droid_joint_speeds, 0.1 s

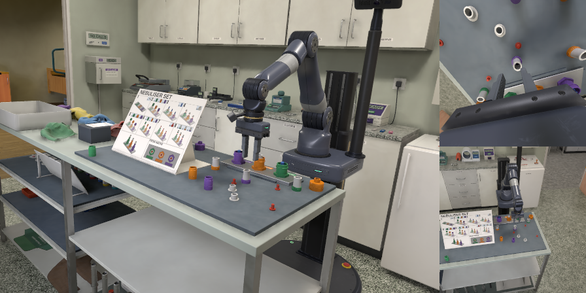R joints -1 41 72 0 67 4, 574 7 114, -1 0 -100, -5 -100 0, 36. Torso joints 499. Base. Camera 1493 634 421, -75 -62 -25, -65 76 6

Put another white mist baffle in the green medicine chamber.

[-0.12, 0.57, -0.97, 0.02, 0.39, 0.05, 0.67, 0.000, 0.000, 0.000, 0.00]
